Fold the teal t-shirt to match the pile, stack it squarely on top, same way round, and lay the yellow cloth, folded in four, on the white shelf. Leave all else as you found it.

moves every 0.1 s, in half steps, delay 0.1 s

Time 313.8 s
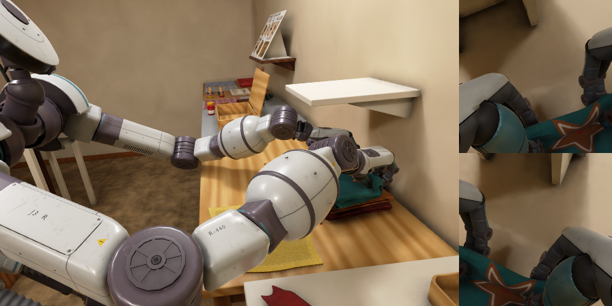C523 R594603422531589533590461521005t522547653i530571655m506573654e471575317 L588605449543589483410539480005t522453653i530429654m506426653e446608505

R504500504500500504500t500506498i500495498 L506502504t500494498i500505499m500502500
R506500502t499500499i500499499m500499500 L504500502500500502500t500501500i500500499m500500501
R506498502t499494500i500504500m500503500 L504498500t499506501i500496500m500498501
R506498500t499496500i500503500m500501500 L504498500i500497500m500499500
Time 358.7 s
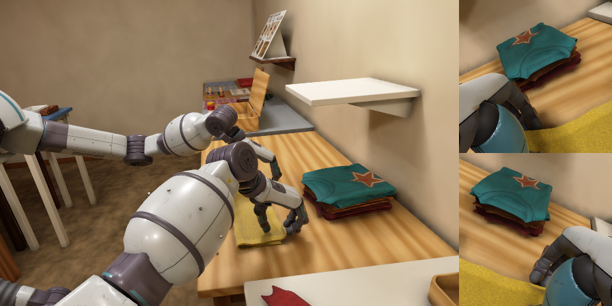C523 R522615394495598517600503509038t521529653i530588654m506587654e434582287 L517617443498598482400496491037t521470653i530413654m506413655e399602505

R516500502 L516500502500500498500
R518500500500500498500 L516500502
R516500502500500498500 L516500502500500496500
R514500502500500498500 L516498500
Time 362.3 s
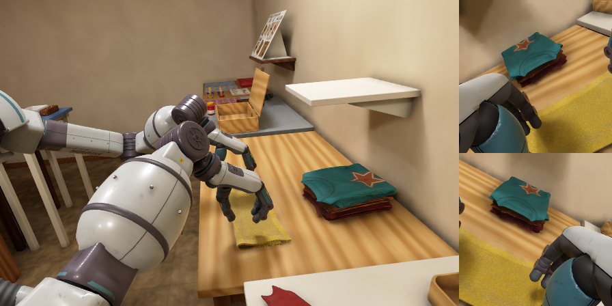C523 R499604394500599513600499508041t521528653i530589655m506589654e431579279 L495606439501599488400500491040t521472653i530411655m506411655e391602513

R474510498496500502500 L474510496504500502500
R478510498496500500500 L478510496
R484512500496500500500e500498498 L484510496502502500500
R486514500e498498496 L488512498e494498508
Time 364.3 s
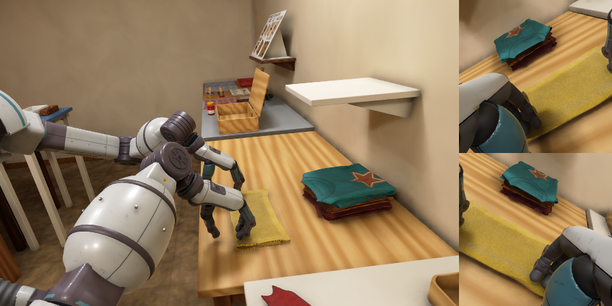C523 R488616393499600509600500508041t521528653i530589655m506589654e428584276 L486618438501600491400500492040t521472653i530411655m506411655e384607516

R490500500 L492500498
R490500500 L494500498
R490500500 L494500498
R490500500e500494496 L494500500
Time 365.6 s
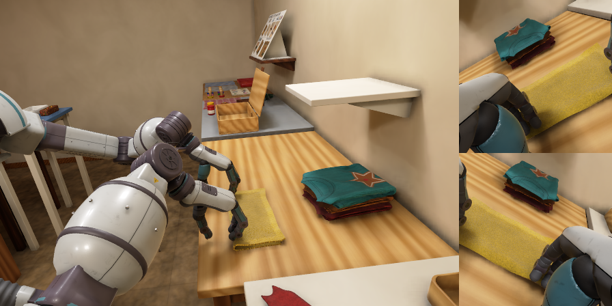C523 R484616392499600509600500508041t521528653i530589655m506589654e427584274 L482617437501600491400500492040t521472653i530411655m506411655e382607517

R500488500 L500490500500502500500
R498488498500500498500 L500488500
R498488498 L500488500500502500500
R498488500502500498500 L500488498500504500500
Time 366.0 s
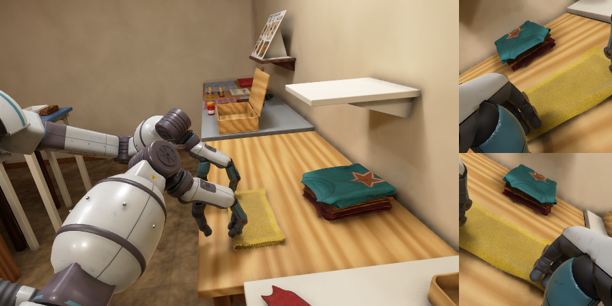C523 R484613392501600509600499508041t521528653i530589655m506589654e427584274 L482615437501600491400500493040t521472653i530411655m506411655e383606517

R498488500502500496500 L502488498
R498488500 L502486500500502500500t500501500
R498488500500498498500 L502488500500502500500t500503500i500497500m500497500
R496488500500498496500t501499500m500501500 L502490500500504500500t500501500i499500500m500500499
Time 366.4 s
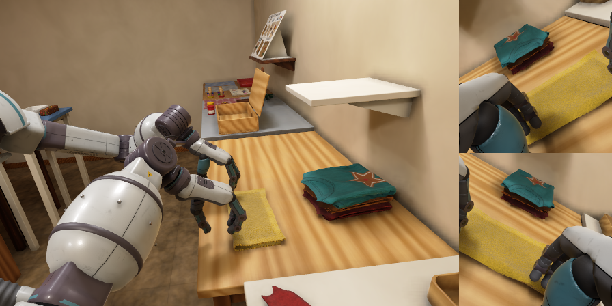C523 R483610392503599510600496508041t521528653i530589655m506589654e427583274 L483612437501600491400500495041t521473653i530411655m506411655e384605517

R494490498502500492500t501498500i500501500m500502500 L502492500500510500500t500503500i500497500m500497500
R492492498504500488500t500499500m500501500 L502492498500514500500t500501500i500499500m500499500
R486492498504498482500t500497500i500503500m500503500e488502480 L506494496500520498500t500505500i500496500m500496500
R478492500506498478500t500498500i500501500m500501500 L510494494502526498500t500501500i500499500m500499500
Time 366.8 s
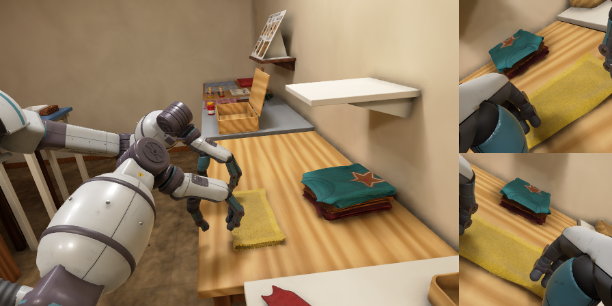C523 R482608392510599512599489509043t521527653i530590655m506590654e426583272 L483611437500600492400500503046t521475653i530409655m506409654e384604518

R472492500506500476500t500496500i500503500m500503500 L512494492502528498500t500504500i500497500m500496500e506484506
R468492498506500476500t500499500i500501500m500501500 L514494488500528498500t500501500i500499500m500499500
R464494500506498476500t500496500i500504500m500504500 L516494486500528500500t500504500i500496500m500496500
R462496500506498476500t500499500i500501500m500501500 L518496484502528500500t501501500i500499500m500499500
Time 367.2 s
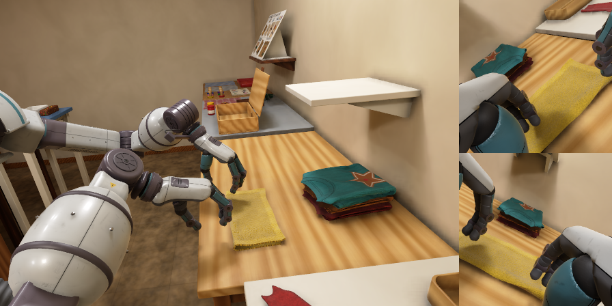C523 R477606392527595517595471509048t521524653i530592655m506593655e423586267 L486609435500600493403501524052t521478653i530406655m506405654e385601519

R458498500506498476500t500496500i500504500m500504500e480518484 L522496482502530498500t501504500i500496500m500496500
R458498500506498476500t500499500i500501500m500501500e480518486 L522496480500530498500t500501500i500499500m500499500
R458498500506498474500t500496500i500504500m500504500e476526488 L522498480500530498500t500504500i500496500m500496500
R462500500506498474500t500499500i500501500m500501500e476526490 L524498480500530498500t500501500i500499500m500499500
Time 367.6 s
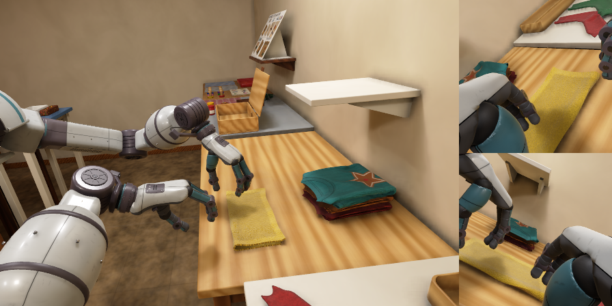C523 R468605392544587521588453508054t521521653i530595655m506596655e418590264 L490609431499600494411501545058t521481653i530403655m506402654e390600516

R464504502504498474500t500496500i500504500m500503500 L524496480502530498500t500504500i500496500m500496500
R466506504506498474500t500496500m500503500 L522498480502530498500t500501500i500499500m500499500
R468510504506498474500i500503500 L522500482500530498500t500505500i500496500m500496500
R468514506504496474500 L520498482500530498500t500502500i500499500m500499500
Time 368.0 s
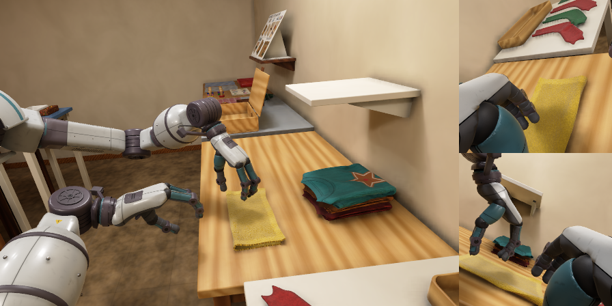C523 R461605393560576526577437507062t521517653i530599655m506600655e413596262 L495608426499600496424502565063t521484653i530400655m506399654e395598512

R468518506504496474500e474530494 L520500482502530498500t500505500i500496500m500496500
R468518506506496474500e476528494 L520502482502530498500t500501500i500499500m500499500
R470520508506496474500 L520504482500530498500t500504500i500496500m500496500
R474522508504496476500 L518506484500530498500t500501500i500498500m500499500
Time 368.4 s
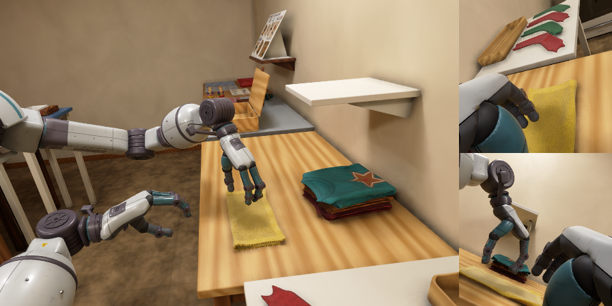C523 R455607394573561530563422506064t521516653i530600655m506600655e407603260 L500608422499600497441502581070t521487654i530397655m506396654e401596507

R478524506504496476500 L518504484502530498500t500505500i500495500m500496500
R480524506504496476500 L518506484502528498500t500502500i500498500m500499500
R484522504504496478500e482518498 L516508484502528500500t500505500i500496500m500495500
R488520504504496482500e488512500 L512508488502528500500t500502500i500499500m500498500
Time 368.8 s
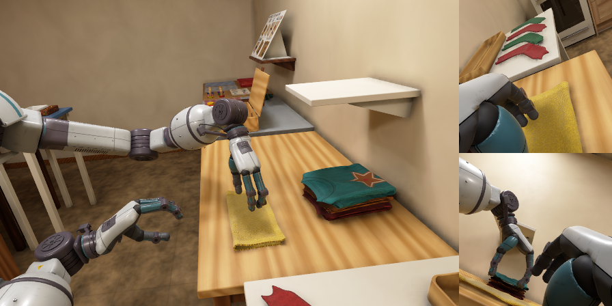C523 R450611396582546534548412505064t521516653i530600655m506600655e401610260 L504610419500600498460502592077t521491654i530393655m506393654e407595500

R492518504504498486500e490512502 L510508492500524498500t500505500i500495500m500495500
R494520504502498488500 L506510496500522498500t500502500i500498500m500498500
R494518504502498488500 L504508496500516498500t500505500i500495500m500495500
R494520504502498490500 L504508498t500507500i500493500m500493500
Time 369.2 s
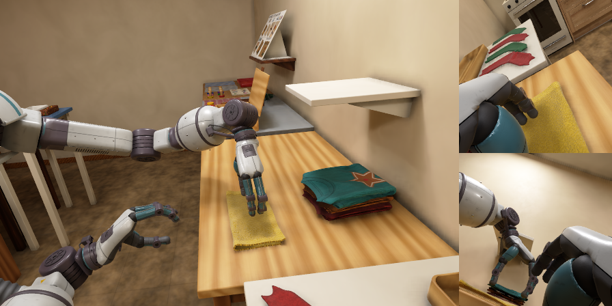C523 R449614397586537536539408504064t521516653i530600655m506600655e399613260 L505611418500600498476502597085t521495654i530389655m506389654e411594495

R496520502500498490500 L502510498502504500500t500510500i500490500m500490500
R498518502500498490500 L500510500t500511500i500490500m500489500
R498516502502498492500 L502510498500502500500t501511499m500489500
R496516502502498494500 L502510500500502500500t501509498i500496500m500491500
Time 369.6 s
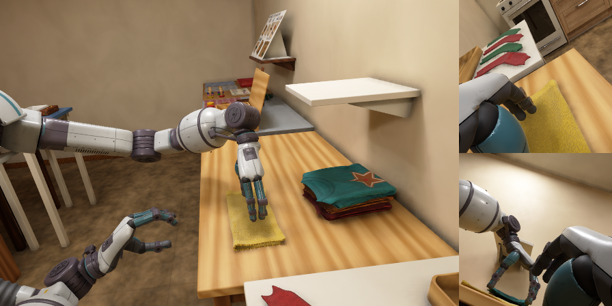C523 R448619397588529538530405503064t521516653i530600655m506600655e397615261 L506614417501600499480501598109t521507653i530377655m506377655e412594494

R496516502500498494500 L500510500500504500500i500495499
R498514502500498494500e502502504 L500508500i500495499
R500508502e504500504
Re502498502
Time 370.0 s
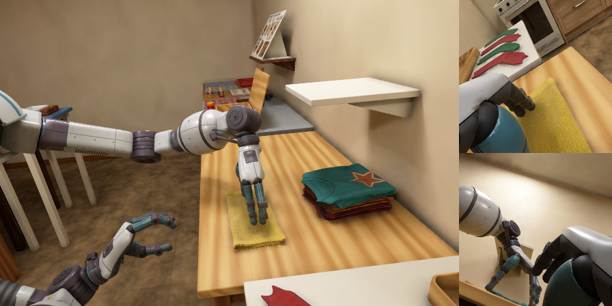C523 R448621398589525539526403503064t521516653i530600655m506600655e396617261 L506616417501600498482502598119t522514652i530371654m506370655e412595493

hold
hold
hold
hold
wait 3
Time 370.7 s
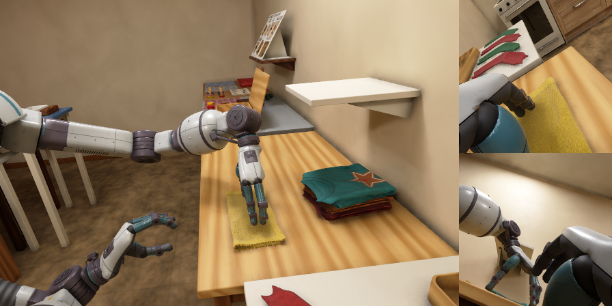C523 R448622398589525539526403503064t521516653i530600655m506600655e397616261 L506615417501600498482502598119t522514652i530370654m506370655e412595493

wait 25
L500504500
L500510500
L500514500
L500516498
L500514498
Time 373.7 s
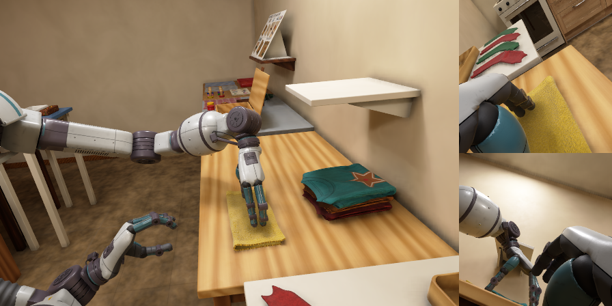C523 R448622398589525539526404503064t521516653i530600655m506600655e397616261 L506617417501600498482502598119t522514652i530370654m506370655e411595493

L500508500
L500504500
L500506500
L500508500
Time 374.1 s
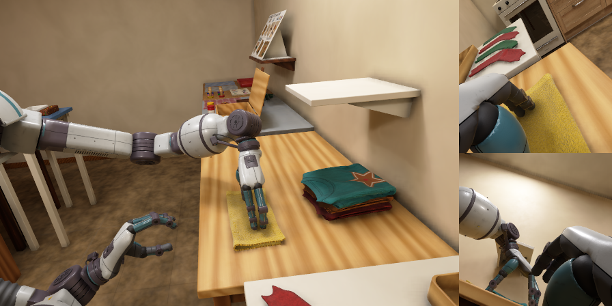C523 R448621398589525539526403503064t521516653i530600655m506600655e397616261 L506619417501600498482502598119t522514652i530370654m506370655e411596493

Lt500499500m500499500
hold
hold
Li499500500m501499500
hold
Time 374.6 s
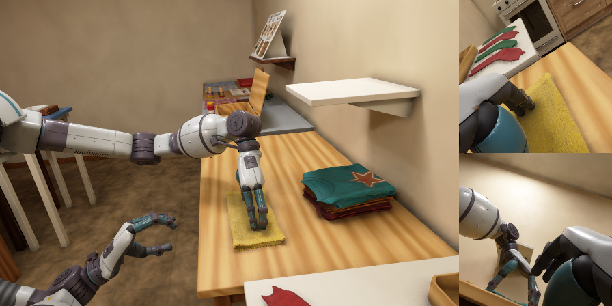C523 R448621398589525539526403503064t521516653i530600655m506600655e397616261 L506620417501600499482502598119t521514651i530370654m506370655e411597493

L500506500
Lt500498500
hold
Lt500497500
Lt501496501
Lt501494502
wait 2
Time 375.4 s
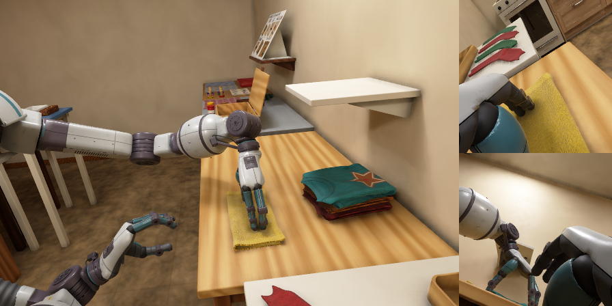C523 R448621398589525539526403503064t521516653i530600655m506600655e397616261 L506620417501600499482502598119t521512651i530370653m506369654e411597493

Lt501496501
Lt501497500i501500500
hold
Lm499500500
L500506500498498502500t501497501
L500506500498494502500t501497501
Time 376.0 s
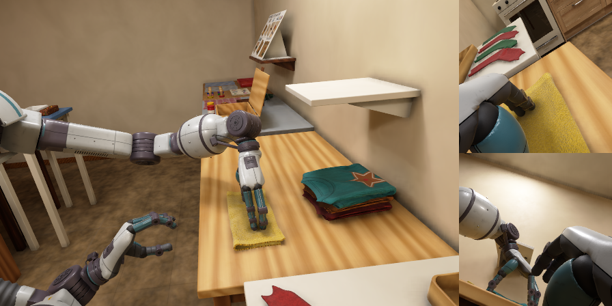C523 R448621398589525539526403503064t521516653i530600655m506600655e397616261 L506620417501600499482501598119t522510652i530371654m506369654e411597493

L502506500500490500500
L502504500500488500500m500501500
L500504500500486500500i500498499
L500506500500484500500t502498501
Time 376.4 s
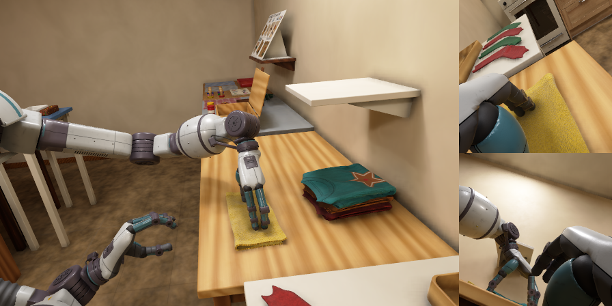C523 R448621398589525539526403503064t521516653i530600655m506600655e397616261 L506620417501600499478501597119t521510652i530371654m506369654e410597494

L500506502498484500500i499498499
L500506502498482500500i499496498
L500506502500480502500t503499500
L498506500500480502500t503500500i500494498
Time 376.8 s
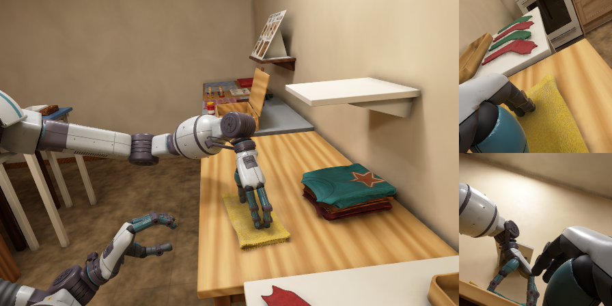C523 R448621398589525539526403503064t521516653i530600655m506600655e397616261 L506620417501600499465502594117t521509652i530374655m506370654e408598496

L500506500498480500500
L500504500498480500500i500494498
L500506500500480500500
L498506500500478500500i500501500
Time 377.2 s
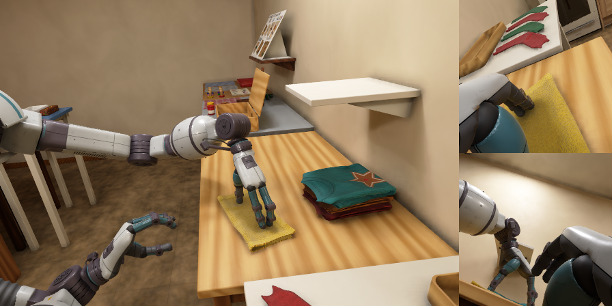C523 R448621398589525539526403503064t521516653i530600655m506600655e397616261 L506620417500600499454501589119t522509652i530369653m506370654e406600497

L498506500500478500500i500503501
L500506502500478500500
L500506502498476500500
L500506500498476500500
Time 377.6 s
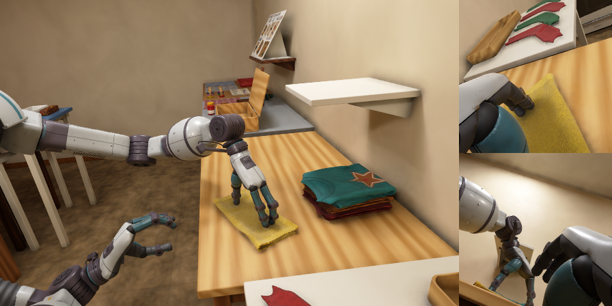C523 R448621398589525539526403503064t521516653i530600655m506600655e397616261 L506620417500600499439501580119t522510652i529369653m506370654e404601499

L498506500500476500500
L498506500500476500500
L498506500500476500500m500500501
L500506500500476500500
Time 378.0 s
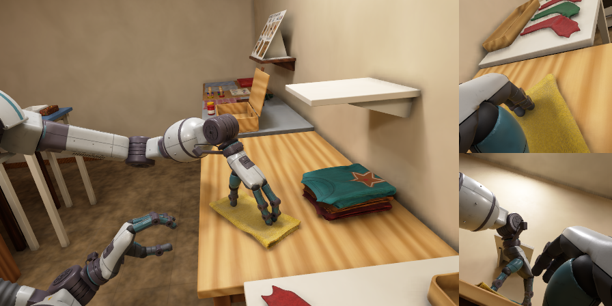C523 R448621398589525539526403503064t521516653i530600655m506600655e397616261 L506620417501600499427501568119t522510652i529370653m506370654e403602500

L500506500500474500500
L498506500500474500500t502499500
L498506498500476500500i501501500
L498506498500476500500
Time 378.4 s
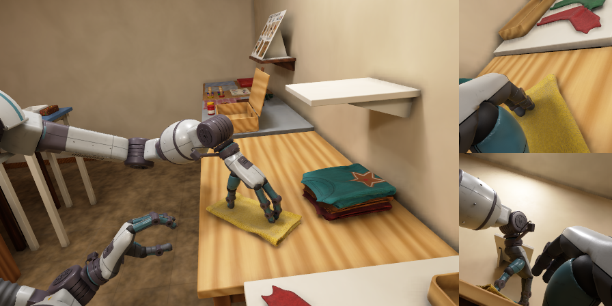C523 R448621398589525539526403503064t521516653i530600655m506600655e397616261 L506620417501600499416501554119t522509652i530370653m506369655e402604500

L496506500500476500500m499502500
L496506500500476500500
L496506498500476502500
L494506498500476502500
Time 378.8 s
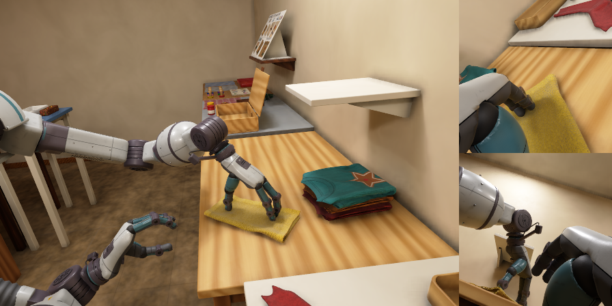C523 R448621398589525539526403503064t521516653i530600655m506600655e397616261 L505620417501600499409501540118t522509652i530371653m506369655e401606499

L496506498500476500500
L496506500500476500500i499500500
L494506498500478500500m499501500
L494506498500478500500
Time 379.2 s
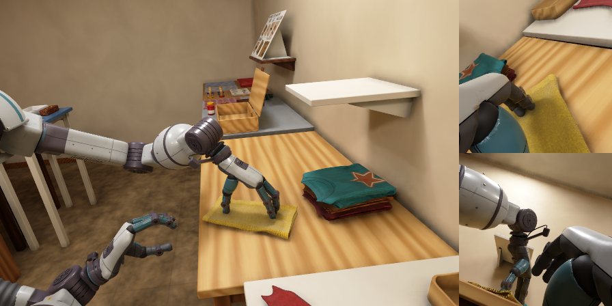C523 R448621398589525539526403503064t521516653i530600655m506600655e397616261 L504620416501600499403501524118t523509652i530371653m506370655e401607497

L494506498502480502500
L494506498502480502500t501500500
L494506498500480500500
L494506500500482500500i501500500
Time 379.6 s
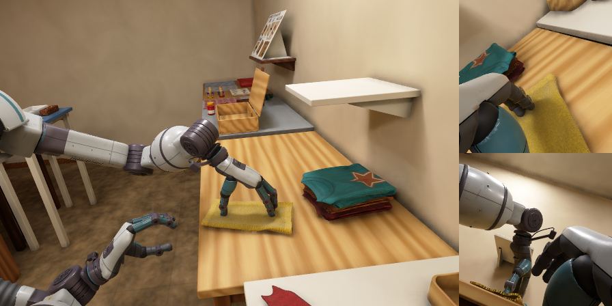C523 R448621398589525539526403503064t521516653i530600655m506600655e397616261 L503620416501600500400501508118t523509652i529370653m505370654e402609494

L494506500500482500500t501499500
L496508498500482502500
L496506498500484502500t501500500m500501500
L496506498502486500500
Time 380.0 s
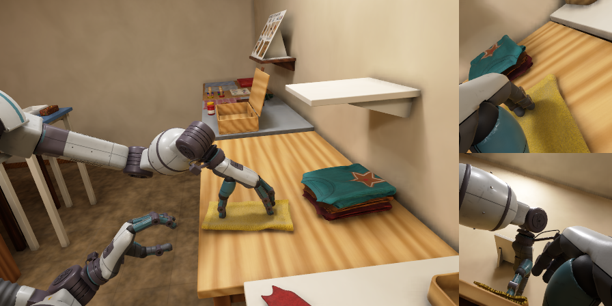C523 R448621398589525539526403503064t521516653i530600655m506600655e397616261 L502620415501600499400501495118t522508652i530370653m505369654e403610492

L494508500502486500500
L496506500500486502500t501500500i499500500
L496506500500490502500
Li499501500m500502500
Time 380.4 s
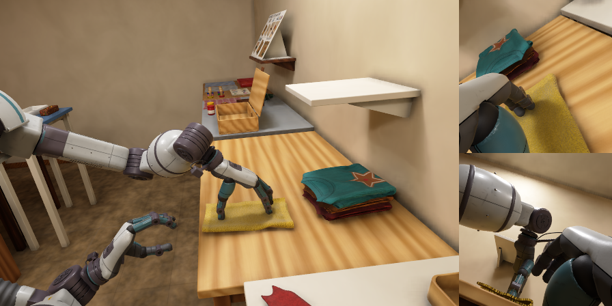C523 R448621398589525539526403503064t521516653i530600655m506600655e397616261 L501620415501600500401501485118t522509652i530370653m506369654e403611490

Li500501500
Li500502500
Li500504501
Li500506502m500501501
Li500507502
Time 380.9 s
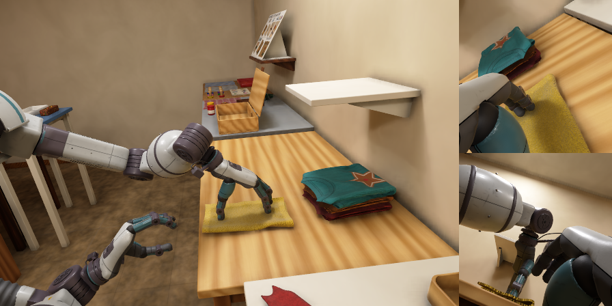C523 R448621398589525539526403503064t521516653i530600655m506600655e397616261 L501620415501600500401501483117t522509652i530372653m506370654e403611490

Li500507502
Li500507502
Li500507502
Li500507502
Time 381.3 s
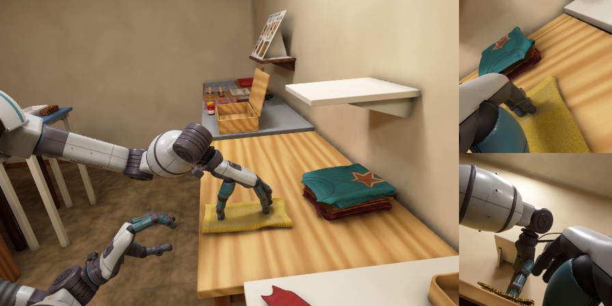C523 R448621398589525539526403503064t521516653i530600655m506600655e397616261 L501620415501600500401501483114t522509652i529378655m506370655e403611490

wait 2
Lm499500500
Li501503500
Li501502500
Lm499499500
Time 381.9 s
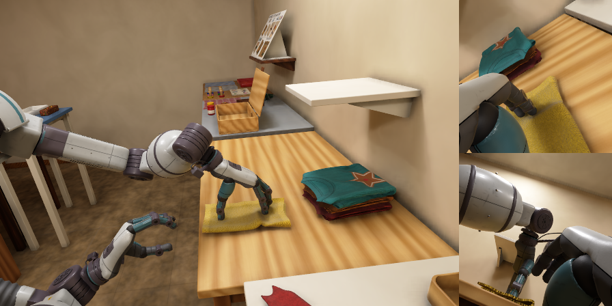C523 R448621398589525539526403503064t521516653i530600655m506600655e397616261 L501619415501600500401501483112t522509652i529381656m506371655e403611490

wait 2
Lm499499500
hold
Lt500500499
Lt500500499
Lt501500500i501503501
Lt500500501m499498500
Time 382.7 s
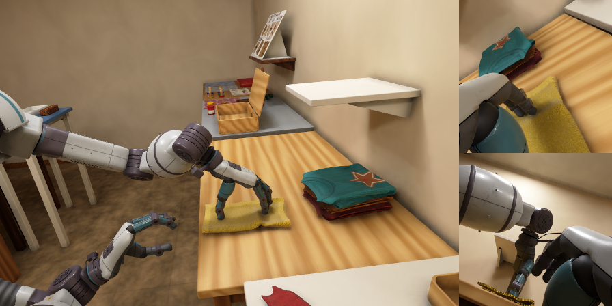C523 R448621398589525539526403503064t521516653i530600655m506600655e397616261 L501620415501600500401501483113t522509651i529381656m506370655e403611490

Lt501500501i500504501
L496506498i500503501
L492506498
L490506498500498502500i501502501
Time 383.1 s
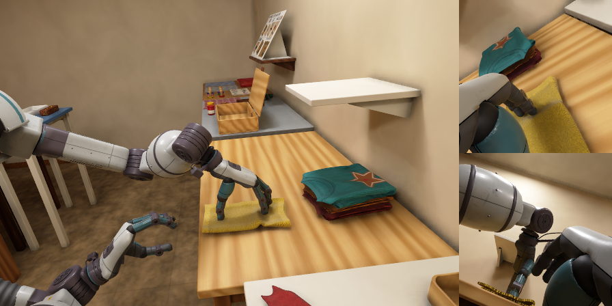C523 R448621398589525539526403503064t521516653i530600655m506600655e397616261 L500619415501600500401501483113t522509652i529380656m505369655e403611490

L488506498i501502500
L488506498t501500500i501501500
L486506500500498502500i500500499m500501500
L486506500i501495499
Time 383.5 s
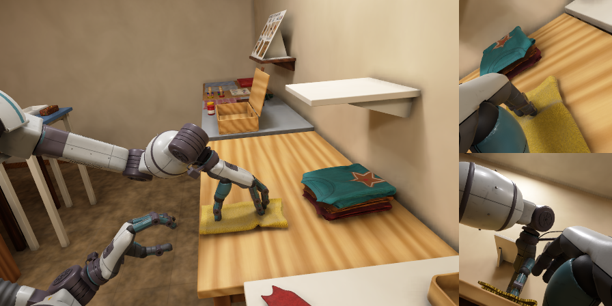C523 R448621398589525539526403503064t521516653i530600655m506600655e397616261 L498619415501600500402501482112t523508652i530383657m505368655e403612490

L486506498500498502500i501493498
L484506498i501491497m500501500
L484504498500498502500t501501500i500492497
L484504500i500491497m500502500
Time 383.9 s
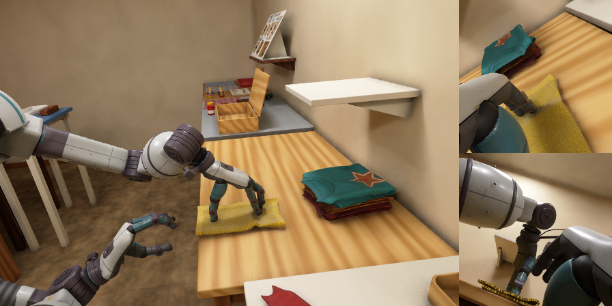C523 R448621398589525539526403503064t521516653i530600655m506600655e397616261 L495619414501600500402501480114t524508652i530378656m505369654e402613490

L486506500500498500500i500491497
L486506500i500492497
L486504500500498502500i500493497
L488504500m501502500
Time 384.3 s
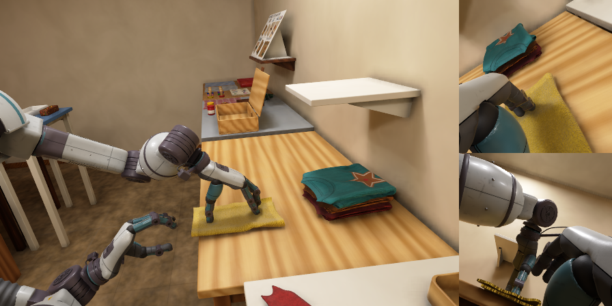C523 R448621398589525539526403503064t521516653i530600655m506600655e397616261 L492619414502600500402502479117t524508652i530372654m505369654e400614491

L490504498500498500500i499494497
L490504498
L492504500
Li500494498
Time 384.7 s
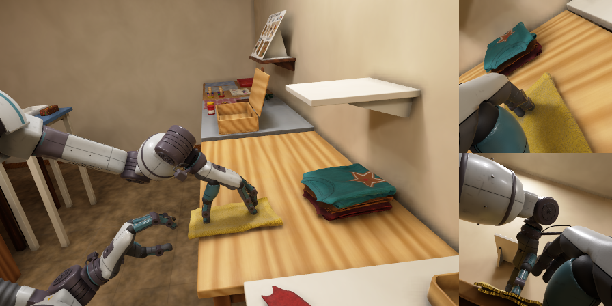C523 R448621398589525539526403503064t521516653i530600655m506600655e397616261 L490619414502600500402501478117t524508652i529371654m506370654e400615491

L498504500m500501501
hold
Li501501501
Li500504501
Lm499501500
